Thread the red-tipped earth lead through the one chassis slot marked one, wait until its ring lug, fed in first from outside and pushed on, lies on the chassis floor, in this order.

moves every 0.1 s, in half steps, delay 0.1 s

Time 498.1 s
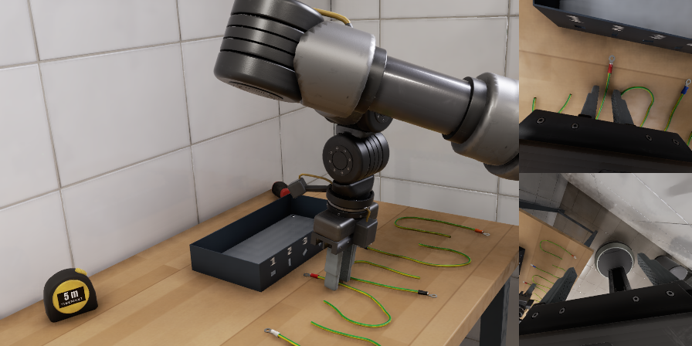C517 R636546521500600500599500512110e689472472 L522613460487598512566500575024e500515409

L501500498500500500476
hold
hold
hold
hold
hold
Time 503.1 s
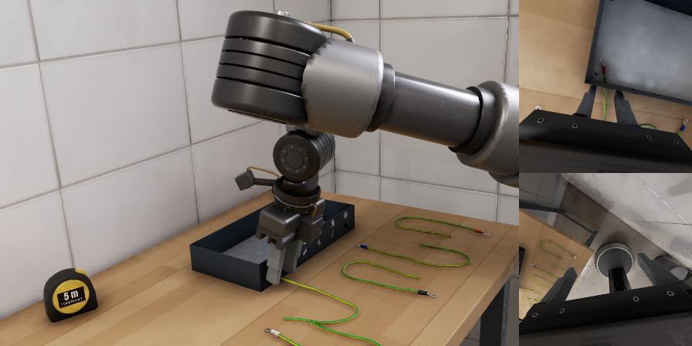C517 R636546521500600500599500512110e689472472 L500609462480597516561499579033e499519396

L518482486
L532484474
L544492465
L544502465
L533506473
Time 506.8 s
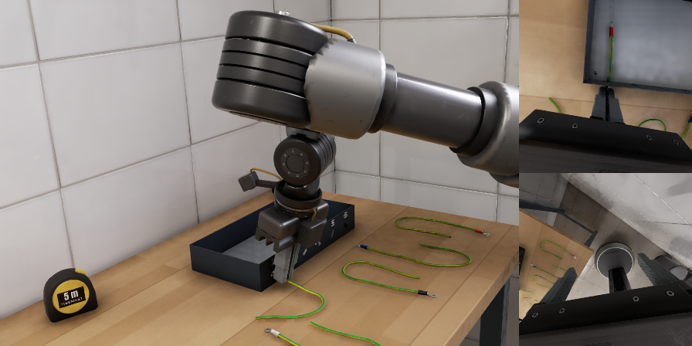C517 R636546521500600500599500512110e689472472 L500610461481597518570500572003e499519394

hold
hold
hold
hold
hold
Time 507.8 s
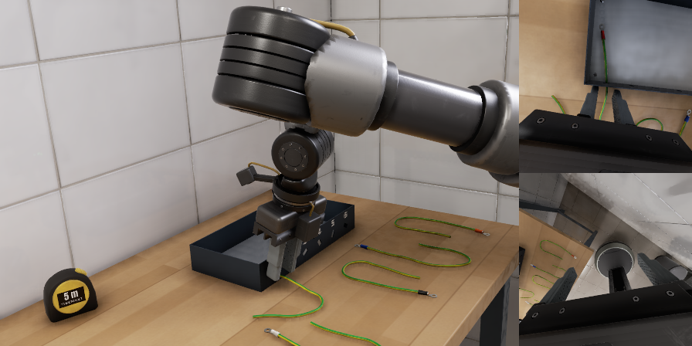C517 R636546521500600500599500512110e689472472 L500606461481597518570500572026e500517394

L522420481
L527420481
L527434481
L521454483
L511476488
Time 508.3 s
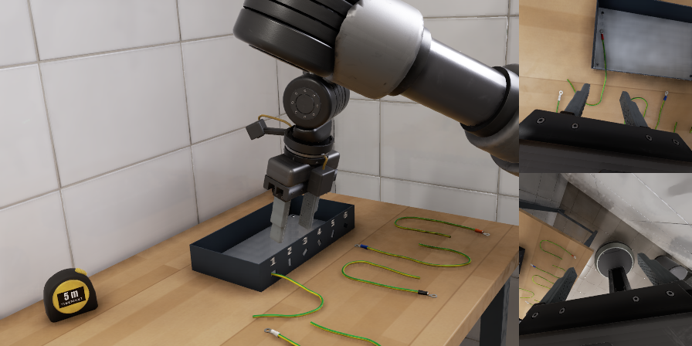C517 R636546521500600500599500512110e689472472 L505587457481597518570500572055e508504387

hold
hold
hold
L502500501
hold
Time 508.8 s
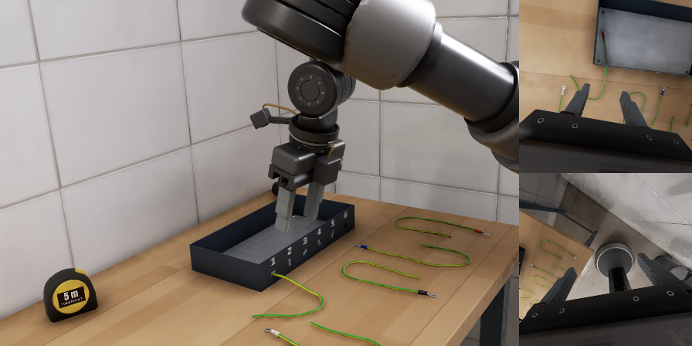C517 R636546521500600500599500512110e689472472 L507585456481597518570500572055e509502385

hold
hold
hold
L500500500
hold
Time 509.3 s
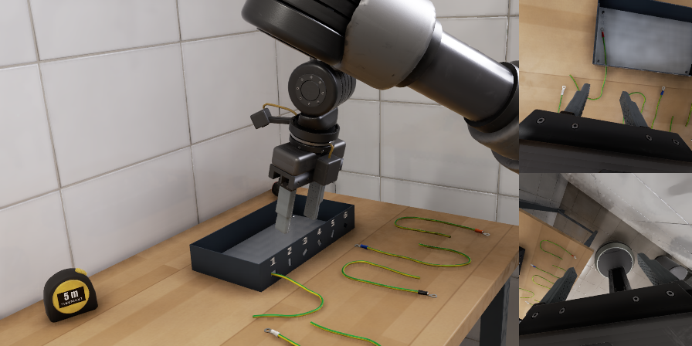C517 R636546521500600500599500512110e689472472 L507585456481597518570500572055e509502385

hold
hold
hold
hold
hold
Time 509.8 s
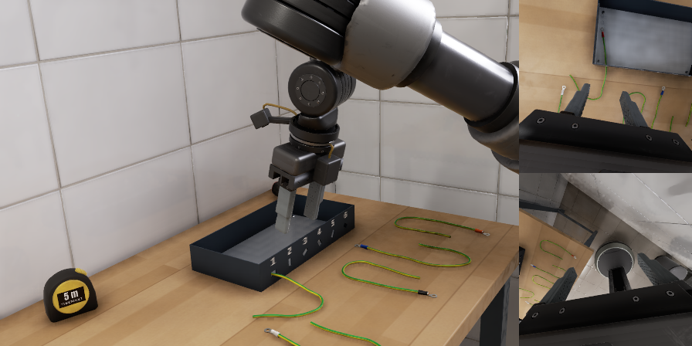C517 R636546521500600500599500512110e689472472 L507585456481597518570500572055e509502385

done
